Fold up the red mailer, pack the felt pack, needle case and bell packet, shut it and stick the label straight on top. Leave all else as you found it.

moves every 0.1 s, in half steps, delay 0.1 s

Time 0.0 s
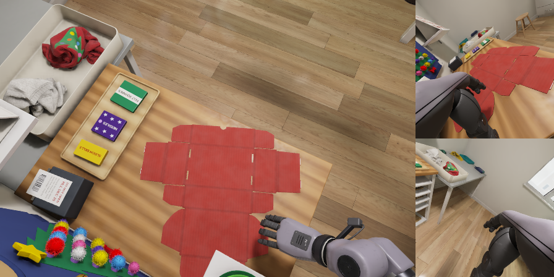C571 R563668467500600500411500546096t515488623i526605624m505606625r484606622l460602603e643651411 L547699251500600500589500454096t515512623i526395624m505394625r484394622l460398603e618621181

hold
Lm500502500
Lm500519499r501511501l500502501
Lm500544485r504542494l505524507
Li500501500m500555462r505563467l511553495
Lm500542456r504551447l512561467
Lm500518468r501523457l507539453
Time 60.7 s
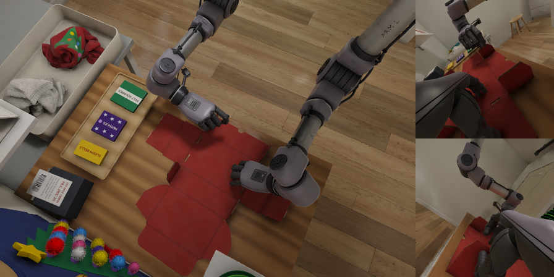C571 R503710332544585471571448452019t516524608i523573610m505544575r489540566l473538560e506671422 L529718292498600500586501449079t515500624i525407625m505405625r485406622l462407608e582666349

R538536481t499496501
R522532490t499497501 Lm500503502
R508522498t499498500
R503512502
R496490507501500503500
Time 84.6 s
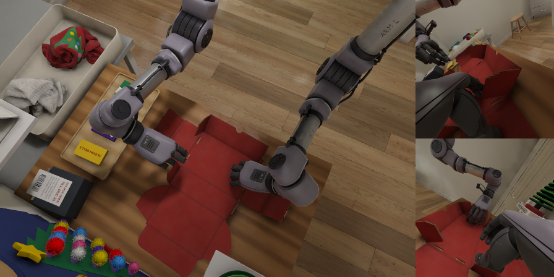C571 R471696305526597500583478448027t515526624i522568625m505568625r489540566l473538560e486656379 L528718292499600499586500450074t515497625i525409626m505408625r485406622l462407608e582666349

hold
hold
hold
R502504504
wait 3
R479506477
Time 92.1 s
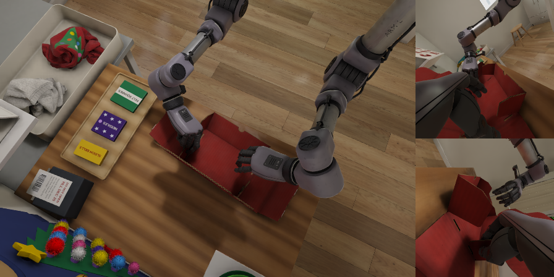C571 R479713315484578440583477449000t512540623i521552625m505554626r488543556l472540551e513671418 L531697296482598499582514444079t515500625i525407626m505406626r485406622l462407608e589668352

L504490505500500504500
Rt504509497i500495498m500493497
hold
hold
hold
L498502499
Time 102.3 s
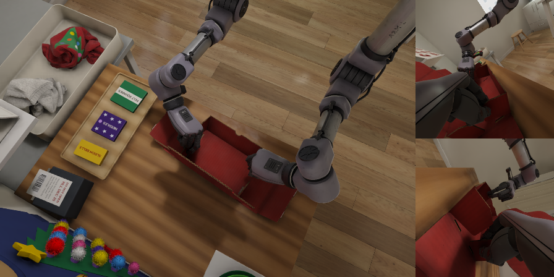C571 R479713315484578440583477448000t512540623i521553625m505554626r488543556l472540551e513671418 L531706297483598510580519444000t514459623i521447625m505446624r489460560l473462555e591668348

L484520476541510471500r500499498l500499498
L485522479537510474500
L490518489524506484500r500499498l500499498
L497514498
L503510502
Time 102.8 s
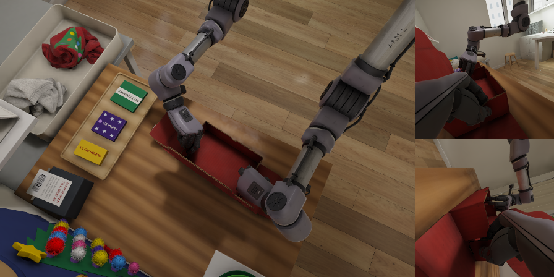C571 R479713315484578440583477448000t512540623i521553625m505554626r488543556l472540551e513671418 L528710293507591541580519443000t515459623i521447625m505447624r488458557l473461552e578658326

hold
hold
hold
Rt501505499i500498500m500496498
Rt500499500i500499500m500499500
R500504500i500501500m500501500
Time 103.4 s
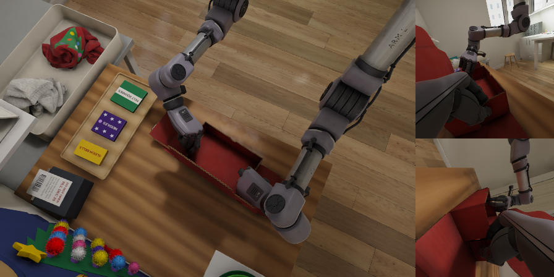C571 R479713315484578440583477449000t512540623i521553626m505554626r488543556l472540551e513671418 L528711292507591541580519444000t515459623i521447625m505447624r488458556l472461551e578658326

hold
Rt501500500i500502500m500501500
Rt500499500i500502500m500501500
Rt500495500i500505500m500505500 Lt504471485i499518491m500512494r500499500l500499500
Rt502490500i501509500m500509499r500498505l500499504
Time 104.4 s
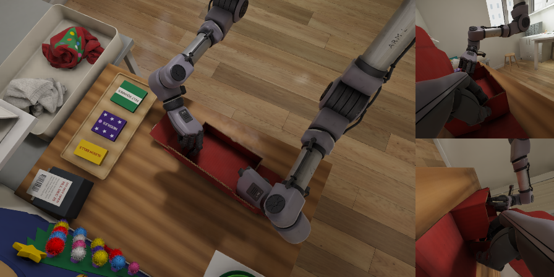C571 R479714314484579440583477448020t514529624i522564626m505564625r489541564l473538557e513671417 L528711292507591541580519444000t515458623i521446625m505447624r488457556l472460550e578658326

R499498502
R500486504l500500501
R501466510
R498450518
R495442523
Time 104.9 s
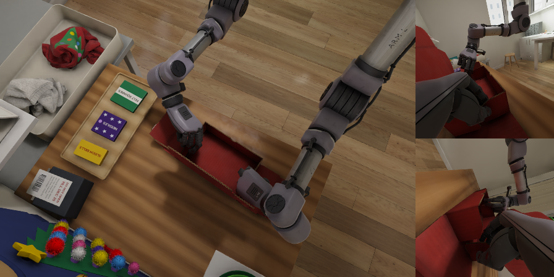C571 R479709316484579440583477448019t515530624i522564626m505564625r489540566l473538559e513671418 L528711292507591541580519444000t515458623i521446625m505447624r488457556l472460550e578658326

R493448526505500492500
R489460529513498480500
R483472532517496468500
R478476536519496465500 L501508506
R475480541521498466500 Lt504472486i498519491
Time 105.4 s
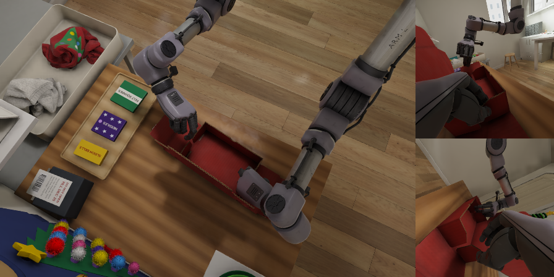C571 R476698323498585448579469447019t515530624i522564626m505564625r489540566l473538559e504670424 L528711292507591541580519444000t515458623i521446625m505447624r488457556l472460550e578658326

R471484543522498464500
R466488547520496463500
R460492546519496465500
R452498548516500467500
R444508552506504471500
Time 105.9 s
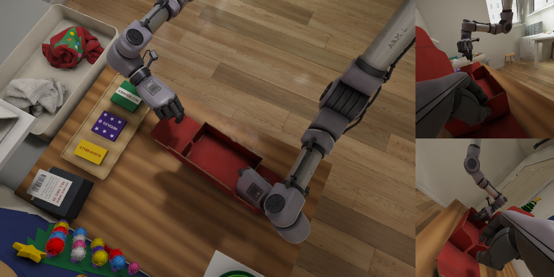C571 R469695335527589464569456442019t515530624i522564626m505564625r489540566l473538559e481664433 L528711292507591541580519444000t515459623i521446625m505447624r488457556l472460550e578658326

R435522556497510475500
R426538558489518479500
R440550547486518484500
R463558529487512487500
R486548510489506491500
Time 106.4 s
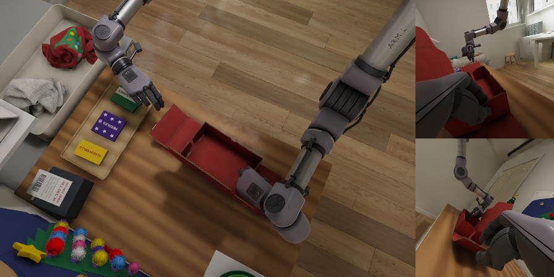C571 R453703348539580455552440439019t515530624i522564626m505564625r489540566l473538559e466654444 L528711293507591540580519443000t515459623i521447625m505447624r488457556l472460550e578658326

R499526502
hold
hold
hold
hold
hold
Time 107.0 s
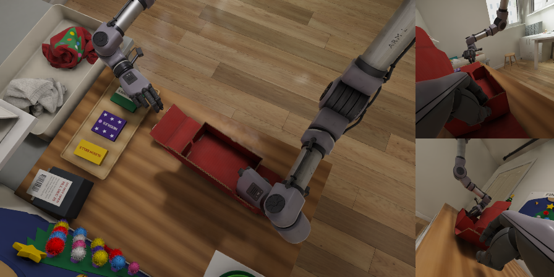C571 R453707349540578451549437440019t515530624i522564626m505564625r489540566l473538559e467655441 L528711292507591540580519443000t515459623i521446625m505447624r488457556l472460550e578658326

R499498502
hold
R500500500
hold
Li498520490
hold
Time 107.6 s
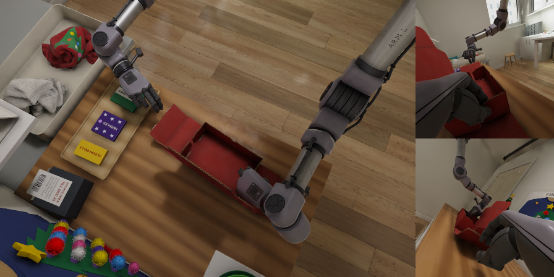C571 R452707349540578451549437440019t515530624i522564626m505564625r489540566l473538559e467655441 L528711292507591540580519443000t515459623i521447625m505447624r488457556l472460550e578658326

Rt500498500i500502500m500501500
R503512502500502500500t500495500i500505500m500505500
R508522503498504499500t500491500i501508500m500508500
R513526501499506497500t500489500i501510500m500511500
R514522497498506499500t500489500i501511500m500511500
R512518484495506497500t500491500i501509500m500509500
R511512471493504496500
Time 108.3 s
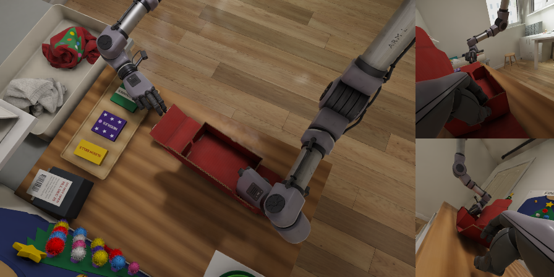C571 R454712348539577449547436439042t515519624i523575626m505575625r489540566l473538559e469657440 L528711292507591540580519443000t515459623i521447625m505447624r488457556l472460550e578658326

R525500464
R541488464498498499500
R553484464500494500500
R554484463500490500500
R558484460500484500500
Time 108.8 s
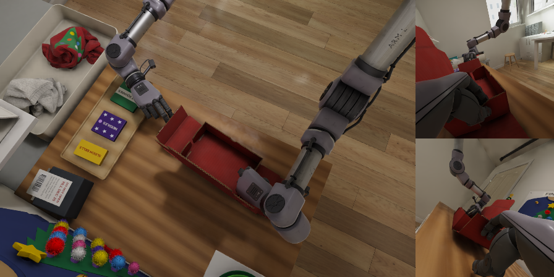C571 R462711340541574447545433441052t515513624i523580626m505580625r489540566l473538559e475661436 L528711292507591541580519443000t515459623i521447625m505447624r488457556l472460550e578658326

R560484460500480500500i500502500
R562484461500478500500
R560484464501478498500i500503500
R556482467502480501500
R551480468502484501500
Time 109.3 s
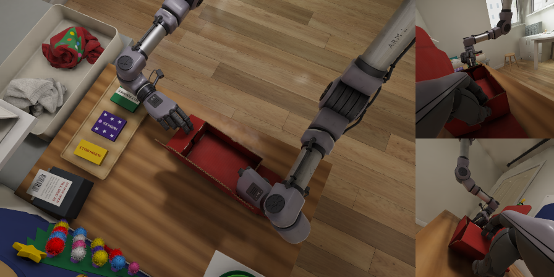C571 R477707330549574454554433450052t515513624i523580625m505580625r489540566l473538559e482665425 L528711292507591540580519443000t515459623i521447625m505447624r488457556l472460550e578658326

R546486472500488500500i500499500
R541492476500490500500t501502500i500499500
R526498485500494500500
Rt501507500i500498500m500497500l500500499
Rt501508500i500497500m500496499r500500497l500500498
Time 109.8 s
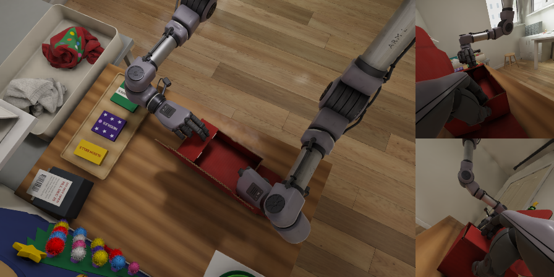C571 R487703323553574460560433456055t515511624i524581626m505581625r489540566l473538559e489668416 L528711292507591540580519443000t515459623i521447625m505447624r488457556l472460550e578658326

Rt500508500i500497500m500495499l500500497
Rt500507499i500497499m500496499r500500497
Ri500497500m500497500r500500497l500500498
Rt501503500l500500498
Rr500501498l500501498
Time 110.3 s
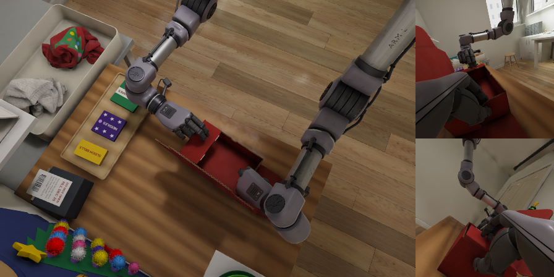C571 R487703323553574460559433456044t514518624i523576625m505577625r489540562l473538556e489668415 L528711292507591540580519443000t515459623i521447625m505447624r488457556l472460550e578658326

Rt500503500i500498500m500497500r500501500l500501500
R502502501506500506500t500506499r500500501
R502504501510500514500t500507499i500497499m500495499r500500502
R504508500513500520500i500497499 Lt504472486m500511494
R506510499517500525500i500497500m500495500r500500501l500499501
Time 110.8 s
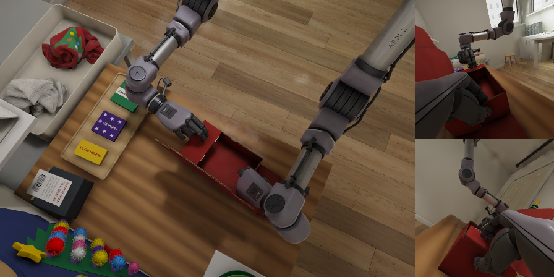C571 R487704323550578462562437453040t514520624i523574625m505575625r489541561l473539555e490668415 L528711292507591540580519443000t515459623i521447625m505447624r488457556l472460550e578658326

R504512498519500526500t501504500i500498500m500495500
R503512499519500523500i500497500
R503512499519500523500t500503500i500497500m500496499
R502512501517500525500t500504500i500497500
R502514501516500524500t500504500m500497500
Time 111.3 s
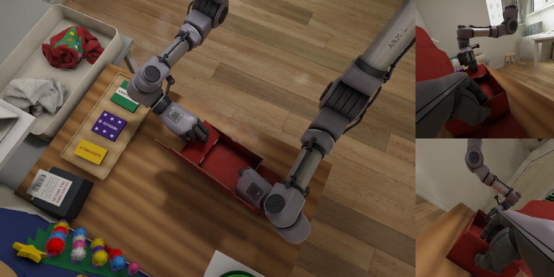C571 R487707323532591476573460445031t515525624i523570625m505571625r489541562l473538556e498669410 L528711292507591540580519443000t515459623i521447625m505447624r488457556l472460550e578658326

R501514503515500521500t501504500i500497500m500497500
R498514503516498519500i500497500m500497500
R498514503515498521500t500504500i500497500m500497500
R497512505513498520500t500503499i500497499m500496499
R497510505513500520500t500504499i500496499
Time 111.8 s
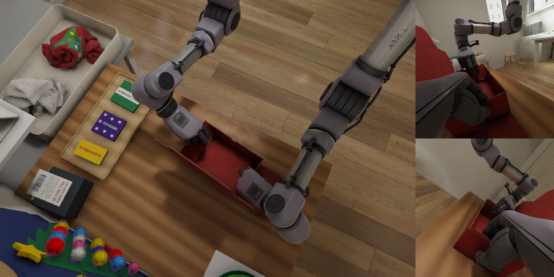C571 R486710323515598489579482442023t516530624i522568625m505568625r489541562l473538556e507669403 L528711292507591540580519443000t515459623i521447625m505447624r488457556l472460550e578658326

Rt500504499i500495499m500495499
R497506505504500505500t500504499r500500499 Li498521489m500511495
Rt500504499i500495499l500501499
Rt501504499m500495499
R501500503500500500500t501504499i500494499m500494499r500500499 L501500503500500500500
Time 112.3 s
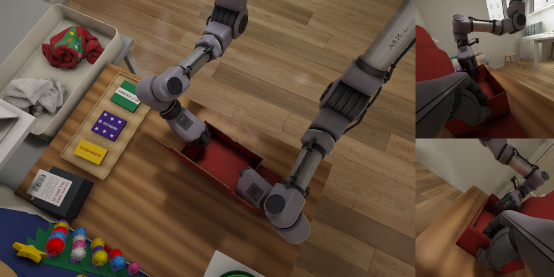C571 R486711324506600495580492441018t515535622i522567625m505567624r489541562l473538556e511668400 L528711292507591541580519444000t515459623i521447625m505447624r488457556l472459550e578658326

Rt501505499i499493499l500500499
Rt501509497i499492498m500492498 L499502502
R497502501t501511496r500500499
Rt501513496i499492498m500492498l500500499
Rt501513495i499492498r500501499
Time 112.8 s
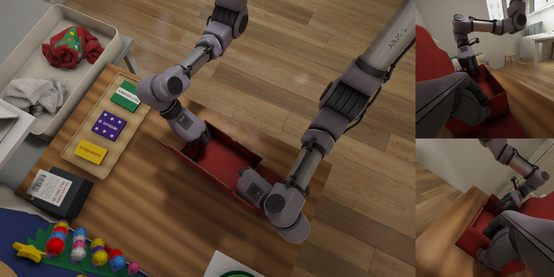C571 R486711324507600495580492441015t516535623i522565625m505565624r489541561l473539555e511668400 L528710292507591541580519444000t515459623i521447625m505447624r488457556l472460551e578658326

Rt501514495i499491498m500491497r500501499
Rt501515495i499490498m500490497
Rt502516494r500500499l500501499
Rt502518493i499489497m500489496
Rt502519492i499488496m500488495r500500499
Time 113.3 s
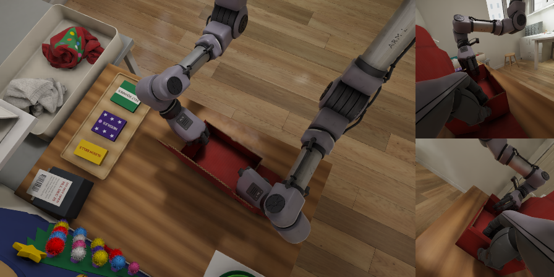C571 R486711324507600495580492441013t515536623i522564625m505564625r488542559l473539554e511668400 L528710292507591541580519444000t515459623i521447625m505447624r488457556l472460551e578658326

R497504501502500501500t502520492l500500499 L502504504
R494506501t502521492i499487496m500487495 L503508507503500499500
R493506500495500492500
R493506503485500479500t502522491i499486496m500486495r500501499
R494506506478502470500
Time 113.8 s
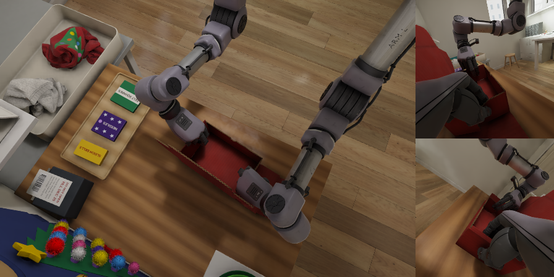C571 R485711324508599494580490441011t515537622i522563625m505563625r488542558l472539552e510668400 L528711293507591541580520444000t515459623i521447625m505447624r488457556l472460551e578658326

R497506505478502467500t503522490i499485495m500485493r500501499l500501499 L504508505
R497506505478502467500t503522490i499484494m500483492r500500499
R497508505476500466500
R497510505475500464500
R497510505479502466500
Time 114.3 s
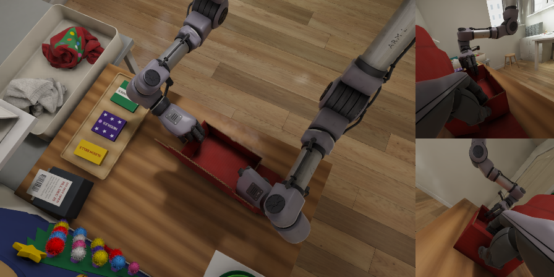C571 R484711324533591475574459446009t515539621i522563626m505563626r488543558l472540551e496669411 L528711293507591541580520444000t515459623i521447625m505447624r488457556l472460551e579658326

R499508502491502485500i499483493m500482490r500500498
R506504499506500509500t503518493i499481493l500500499
R509502496517500525500 Lt503473487
R509502496520500529500
R510504495523500528500
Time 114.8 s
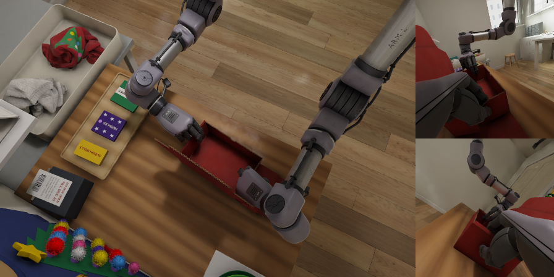C571 R484712324536589473572455447007t515542620i522564626m505564626r488543555l472540551e494669412 L528711293507591541580520444000t515459623i521447625m505447624r488457556l472460551e579658326

R512506496523500528500
R512510496523500528500
R513516498522498525500
R512518500516498517500t503518491i499486494m500486493
hold
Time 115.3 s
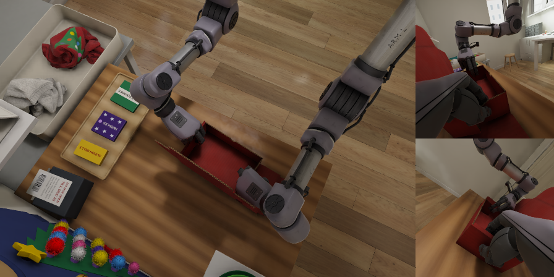C571 R484711324513599489579483441003t515543621i522561625m505562625r488541551l472540550e506669404 L528711293507591541580520444000t515459623i521447625m505447624r488457556l472460551e578658326

hold
hold
R512524500513498510500t503515493i499487496m500487494
R513528498517498518500t502510495i499490496m500490495
R513532498518498513500t501506497i499492497m500491496
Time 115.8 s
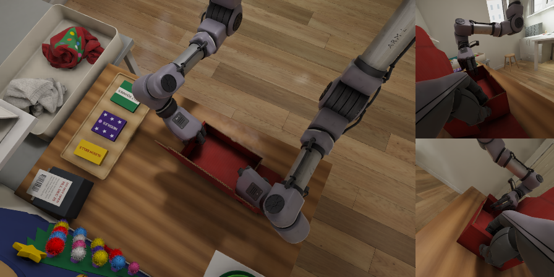C571 R484711324508599491580488441003t516544620i522562625m505562625r488541551l472540550e509669402 L528711293507591542580520444000t515459623i521447625m505447624r488457556l472460551e579658326

R512536500t501504499i499493498m500493497
R511538502t500502499i500495498m500494497
R511542502509498501500t500501500i500495499m500495498
Rt500501500i500496499
R510544504t500501500
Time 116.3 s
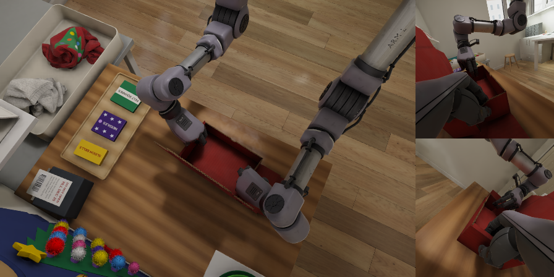C571 R484712323501600493580495441005t516541621i522561624m505562624r488541548l472540550e513668400 L528711293507591542580520444000t515459623i521447625m505447624r488457556l472460551e579658326

Rt500501500i500497499m500496499
Rt500501500
Rt499500500m500497499
hold
R510542504t500501499
R508530505513500494500t501502499i500496499m500496498
R508518505512500491500t501504499i500495499m500494498
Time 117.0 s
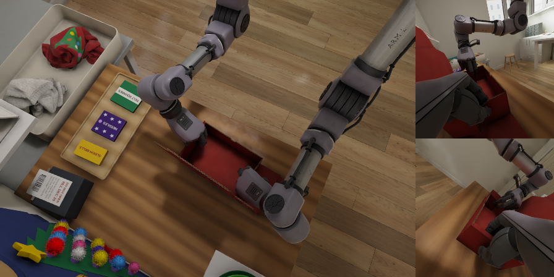C571 R484712323500600492581495441007t515540622i522561625m505562625r488540548l472540550e513669400 L528711293507591542580520444000t515459623i521447625m505447624r488457556l472460551e579658326

R508510505511498490500
R510504504505498489500
R508502503497498482500
R504502505490498475500t501505498
R498500503484498469500t501508497m500497499
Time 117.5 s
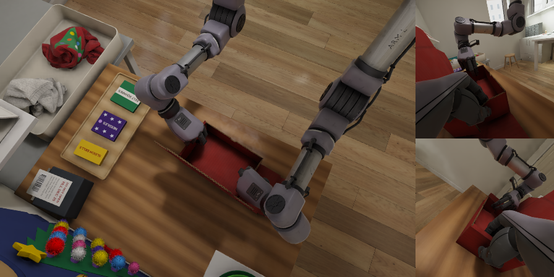C571 R485711324509599491580487441006t515539622i522559624m505559624r488543555l472540550e509669402 L528711293507591541580520444000t515459623i521447625m505447624r488457556l472460551e579658326

R500502504482500468500
R498502503481502470500 L502508504
R497504505478502470500
R497506505478500470500t501508498
R497506505483500475500t501507498
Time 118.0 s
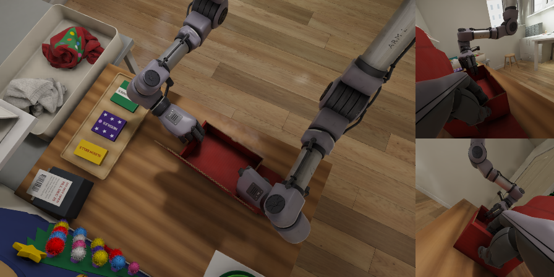C571 R485711324534591475573458446006t515539622i522560625m505560625r488543555l472540550e496669411 L528711293507591541580520444000t515459623i521447625m505447625r488457556l472460551e578658326

R499504502496500495500t501506499
R503502499511500516500t501506498i499493498m500495498
R507500497517498525500
R507502497521498527500
R507502497522500530500t501507498i500496499
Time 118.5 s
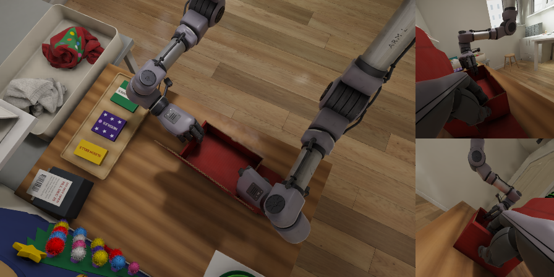C571 R485711324534591475573458446006t516540622i522560625m505561625r488543555l472540550e496669411 L528711293507591541580520444000t515459623i521447625m505447624r488457556l472460551e578658326

R507504497522500530500
R507508497522500530500
R506514499523500528500i500495499m500495498
R506522499519500523500
R504528500516500517500
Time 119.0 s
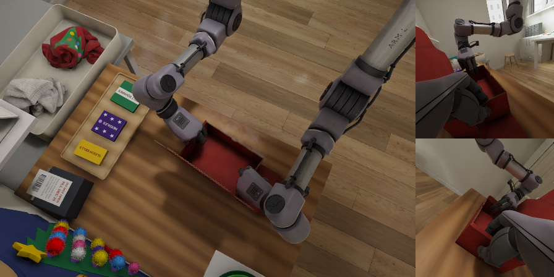C571 R485711324510599492580487441005t516540622i522560625m505560625r488543554l472540550e508669402 L528711293507591541580520444000t515459623i521447625m505447625r488457556l472460551e578658326

R502530504511500509500
R501532506
R500534507
R502538508
hold
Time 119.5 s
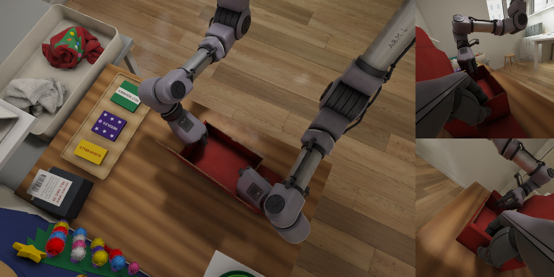C571 R485712323501600495581497441005t517538623i521558625m505558624r488543553l472540550e514668398 L528711293507591541580520444000t515459623i521447625m505447625r488457556l472460551e578658326

R502538508t500508498i500496499m500496499
hold
hold
Rt500509497
Li498522489
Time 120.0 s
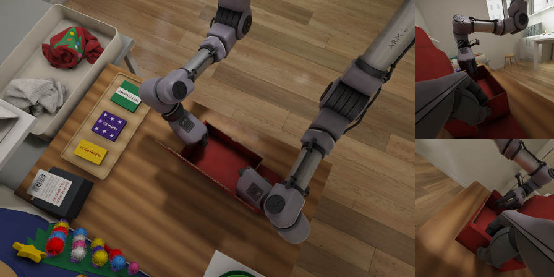C571 R485713323500600494581497442005t516536624i521557624m505557624r488542552l472540550e514668398 L528711293507591542580520444000t515459623i521447625m505447625r488457556l472460551e578658326

Lt502479491i499517492m500508496
R499530509510498495500 Lt501493498i500506498m500503499
R500524504510496495500 L502506504t500501500i500499500m500499500
R499516502510494495500 L502502504
R498510499508494495500 L502496504t500501500i500499500
L507480504492498509500m500499500
L508462503484494518500t500502500i500497500m500497500
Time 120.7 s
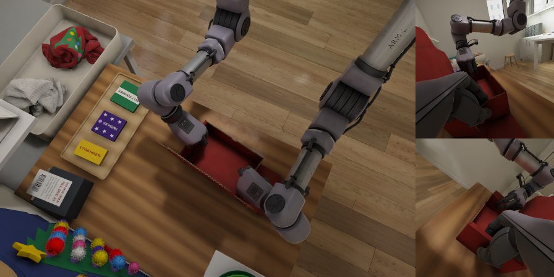C571 R485713322501600497584497445005t517537623i521557625m505557624r488543553l472540550e513668396 L528710293507591542580519444001t515461624i521445625m505445625r488457556l472460551e579658326

L514452504481492523500t500507500i501492500m500493500r500501503l500501502
L520448498482492524500t500509500i501491499m500492500r500501505l501502505
L537460485489488529500t500507500i501494500r500501505l501503505
L555474468494484532500r500501505l500502506
R502510501t499510497i500496499m500496499 L578486450498482534500r500501505
